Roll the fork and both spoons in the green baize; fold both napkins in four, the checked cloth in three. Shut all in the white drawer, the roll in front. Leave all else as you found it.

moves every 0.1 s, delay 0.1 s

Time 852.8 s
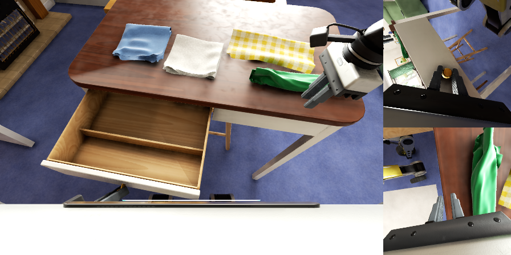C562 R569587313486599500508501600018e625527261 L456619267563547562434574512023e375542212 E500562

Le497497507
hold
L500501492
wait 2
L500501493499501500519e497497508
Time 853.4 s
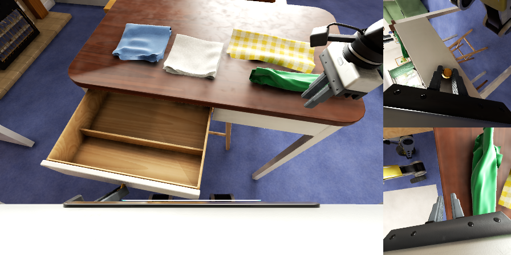C562 R569587313486599500508501600018e625527261 L456619267563547562434574512023e375542213 E500562

L501501494e496497510
L500499501e497498507
L501499505e498500505
L501499504e498500505
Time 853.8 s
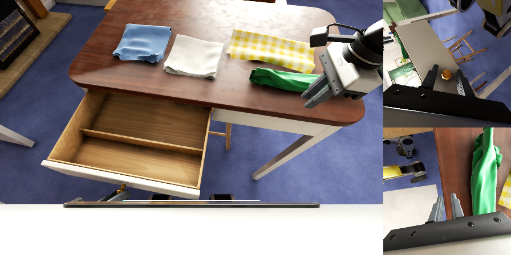C562 R569587313486599500508501600018e625527261 L456620266564547561434574511042e374542216 E500562

L501500503e498500504
hold
hold
hold
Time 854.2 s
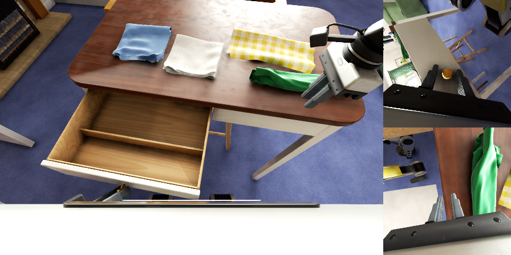C562 R569587313486599500508501600018e625527261 L456620267564547561434574512042e373542217 E500562

R500500500500500500528 L497500500498502501504
L493499499497503501500e493488521
R499500500 L489498499494505503500e490479537
R498500500 L485497499491507505500e490469551
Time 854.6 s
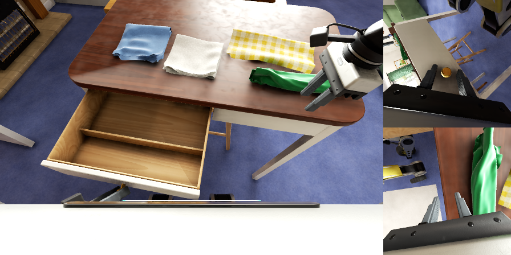C562 R569587313486599500508501600046e625527261 L454620267565550557433574511046e371537226 E500562

R496499501 L482498498486508507500e494462558
R493497502501501501500 L481499496483507509500e501459552
R491496502 L480500495481505512500e505460539
R489497502501501501500 L480499494479504513500e509462531
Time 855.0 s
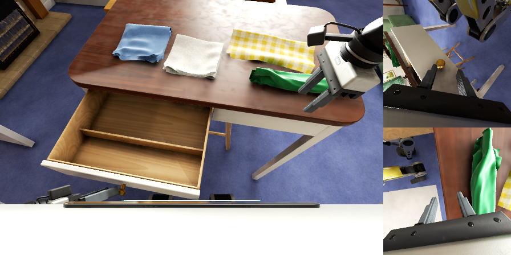C562 R566587314485599501509501600046e625527262 L447619265563568537426567503046e370521248 E500562

R487496503501502501500 L480496496478504511500
R486496503 L480493497478504508500
R487497503501501500500 L483492500483502504500
R489498502 L488492502489501501500e495493471
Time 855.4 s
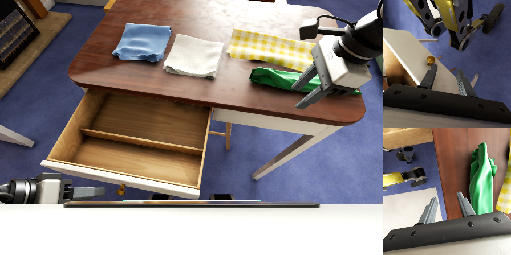C562 R561584315485599502510500599046e623526266 L438616264553584509417554488046e374506252 E500562

R490498502500500501500 L492492502491501499500e495499474
R490499503 L492492503491501498500e498499484
R490499503500501501500 L491492503491500498500e499498489
R485497504501501501500 L486487505486500497500e499498489
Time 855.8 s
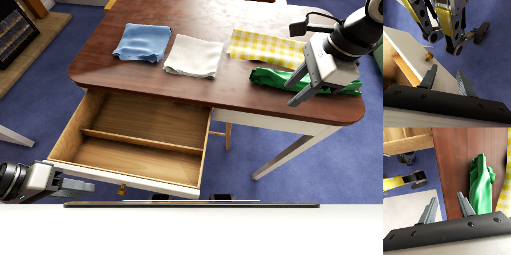C562 R556584316484599502511500599046e621526270 L434613265555584497417553481046e372505244 E500562

R477496506501501501500 L480478509480500494500e498502489
R471496508500501502500 L477472512477500491500
R470496509500501502500 L476470513476500491500
R470496509500501502500 L478470515477499492500
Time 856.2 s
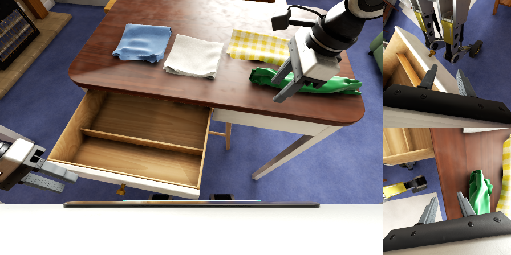C562 R548583318482598503512499599046e617526276 L427605268561576477422553468046e372507241 E500562

R470496509500501502500 L480472517478498493500
R469497511500501502500 L487477524483495498500
R468498514500501502500 L496483532490492504500
R467499516500501502500e475498525 L504489539496489509500
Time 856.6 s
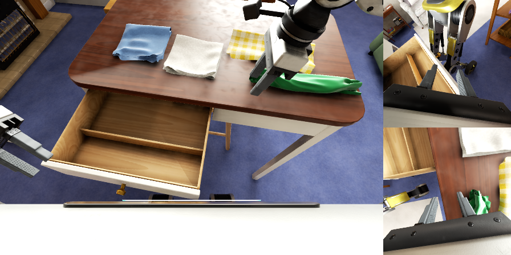C562 R535581323480598503514500599046e610526287 L419593277569560459428548449046e370518241 E500562

R466500517500501502500e473498523 L509493545499487512500e503565498
R465500517501501502500e472500522 L512494549501486514500e509564510
R465500518501501502500e472501520 L514493550502485514500
R466500518500501502500 L514493549502485514500
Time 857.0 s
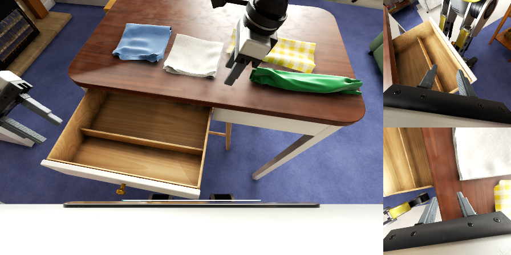C562 R520581330477597504515500599046e598525297 L422588295564570469432534435046e371542242 E500562

R466500518500501502500 L513493549502485514500
R465500518501501502500 L512493550503485515500
R465500518501501502500 L512492549503485515500
R466500518500501502500 L512492548502485514500
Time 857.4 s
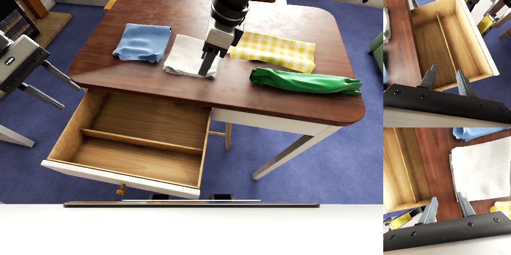C562 R503581339474597504517500599046e580527306 L428585319551585487443522421046e380554262 E500562

R466500518500501502500 L512493548502486514500
R466502518501501502500e465500508 L512496547501486513500e523495541
R466504519501501502500 L513498545500486512500e524492538
R467506521501501502500 L514503543499486510500e527493536
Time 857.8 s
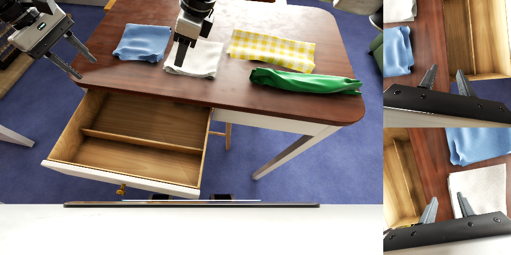C562 R488581346472596505518501598046e564528310 L433582340534594497458512410046e390553280 E500562

R468509522500501501500 L516507541497486508500
R470510522500501501500 L516510537496487506500
R472509520 L516510533496488505500
R479507516501501501500 L512508525497491504500
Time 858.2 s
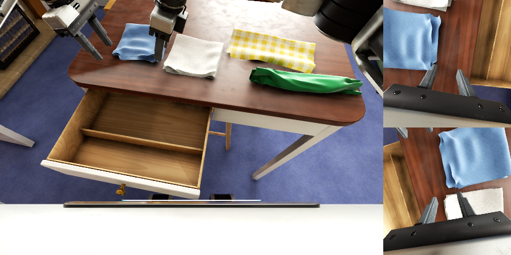C562 R476584355471595504519502598046e551530310 L439584355525597498473504404046e401551292 E500562

R486504511 L508506517498494503500
R493502506 L504504509
hold
hold
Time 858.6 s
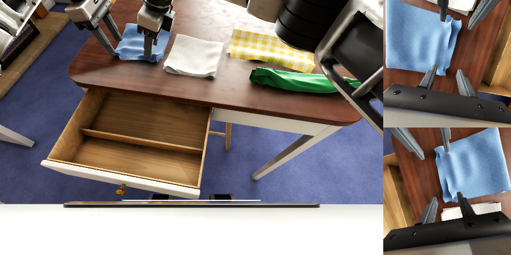C562 R469587359470595505520501598046e539532309 L443587364520598496483500402046e410548299 E500562

hold
hold
hold
R501500501
hold
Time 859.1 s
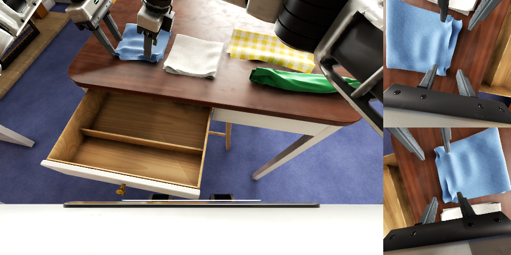C562 R469587360470595505520501598046e539532309 L443587364521598496483500402046e410548298 E500562

hold
hold
R500502501500501500510 L500502501501500501500
R500503502 L500504502
R499506503501501499500 L501507503502500502500
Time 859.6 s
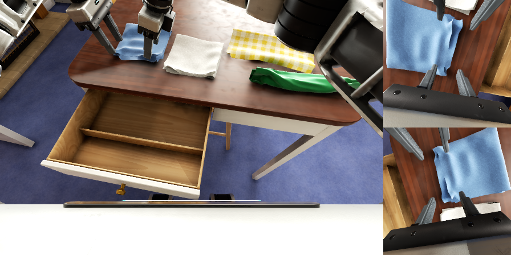C562 R469587360470595506521501598056e539532309 L443587364520598497482501402046e410548298 E500562

R498508504502502498500 L501510504503500503500
R498510503503502499500 L501512504504500504500
R499511503502501499500 L501512503503500503500
R500511502 L501510502
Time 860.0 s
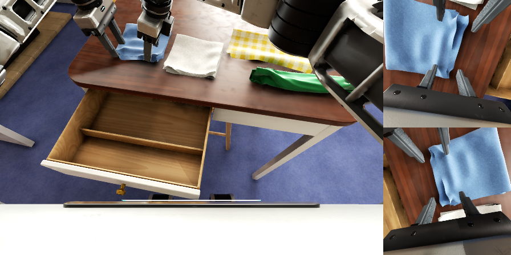C562 R468591361472595509523498597056e537533308 L443592365515599501482504402046e410550298 E500562

R499509501 L501509501501500500500
R500508500 L500508500
R500508500 L500507500
R500506500 L500505500
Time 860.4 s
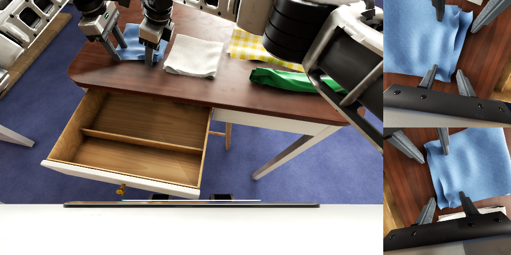C562 R468595362472596509523497597056e536535308 L444595366515599503482505402046e411552297 E500562

R500503500 L500504500
R500502500
hold
hold
R501502501501501500496 L500502501500500500496
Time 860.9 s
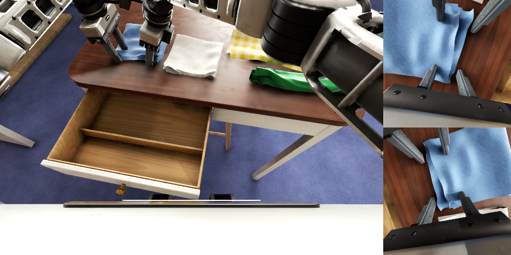C562 R468596362472596510523497597056e536536307 L444596366515599503482505402046e411552297 E500562

R501502503 L500502502501500500500
R501502505502500500496 L500502503502500500496
R502502506502500499500 L500502504503499500500
R502502505502500499496 L500502504503499500496
